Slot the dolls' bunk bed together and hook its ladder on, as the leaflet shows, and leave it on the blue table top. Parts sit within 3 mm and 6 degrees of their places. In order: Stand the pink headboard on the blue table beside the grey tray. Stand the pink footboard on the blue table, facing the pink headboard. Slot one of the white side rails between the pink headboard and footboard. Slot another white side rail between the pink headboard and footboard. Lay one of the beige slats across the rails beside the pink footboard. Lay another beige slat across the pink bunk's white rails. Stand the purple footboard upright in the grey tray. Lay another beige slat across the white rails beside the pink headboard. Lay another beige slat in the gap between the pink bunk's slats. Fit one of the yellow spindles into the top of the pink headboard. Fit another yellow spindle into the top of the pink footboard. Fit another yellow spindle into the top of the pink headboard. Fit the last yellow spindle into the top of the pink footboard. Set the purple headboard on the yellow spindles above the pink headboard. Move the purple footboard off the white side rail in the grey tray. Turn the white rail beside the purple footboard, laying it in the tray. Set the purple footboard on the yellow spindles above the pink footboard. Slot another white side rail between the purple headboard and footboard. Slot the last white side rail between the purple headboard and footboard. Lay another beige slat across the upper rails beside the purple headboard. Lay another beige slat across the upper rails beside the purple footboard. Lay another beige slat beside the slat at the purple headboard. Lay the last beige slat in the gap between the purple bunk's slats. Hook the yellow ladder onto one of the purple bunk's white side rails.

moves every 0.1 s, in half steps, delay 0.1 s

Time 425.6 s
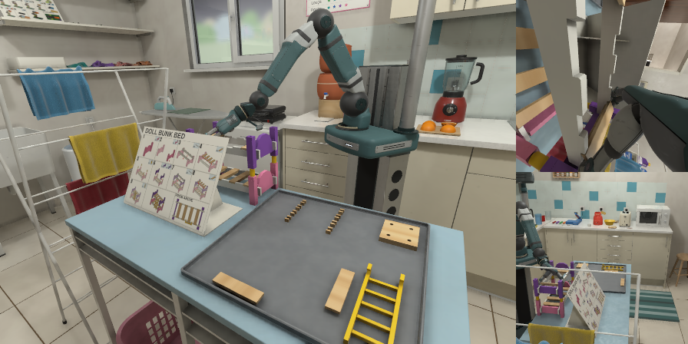C522 R453566511432561542449502414096t510484618i523623614m504614621e560466528

R501504498i503498502
R501506498501500498500
R501510498t499504501i503497502
R502512501
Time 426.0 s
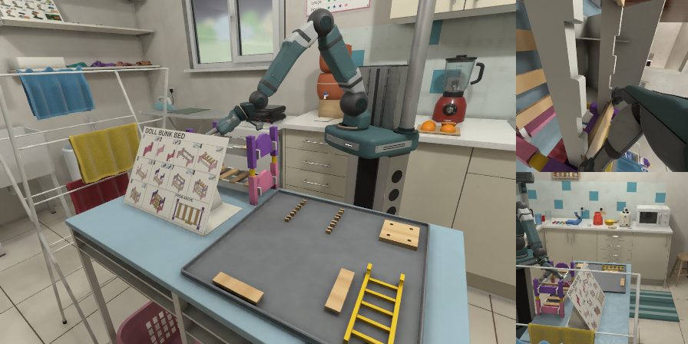C522 R453566510433562541449502414096t510483618i523624614m503614621e560466528

R502510501m501492501
R502508501503498497500t500505501i503496502m501493501
R501508503
Rt500506501
